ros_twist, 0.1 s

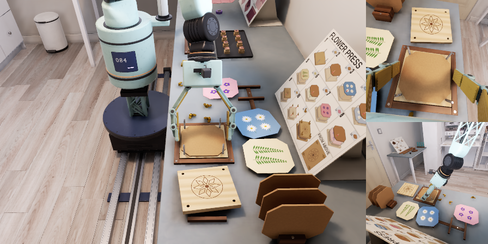R 809 388 32, 56 0 -83, 0 -100 0, 152. Base. Camera 1473 364 674, -75 -4 -65, -2 100 -4

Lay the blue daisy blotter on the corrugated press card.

twist: {linear: {x: -0.003, y: 0.041, z: 0.090}, angular: {x: 0.36, y: 0.00, z: 0.26}}
gripper: {position: 0.152}
cmd_vel: {linear: {x: 0.000, y: 0.000}, angular: {z: 0.00}}
